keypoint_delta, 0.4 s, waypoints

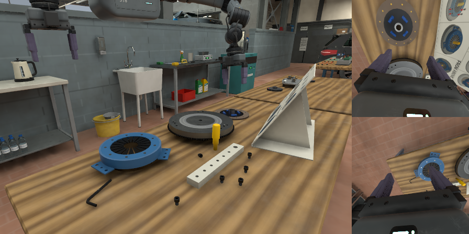R -354 24 629, 0 100 0, 75 0 67, 94. L 277 172 982, 6 99 -13, 62 -14 -77, 94. Base. Camera 1218, -1 33 94, 100 2 0

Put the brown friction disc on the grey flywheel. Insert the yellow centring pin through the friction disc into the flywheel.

R500500500500500500500500500 L519492539489518536481486532 B500500500
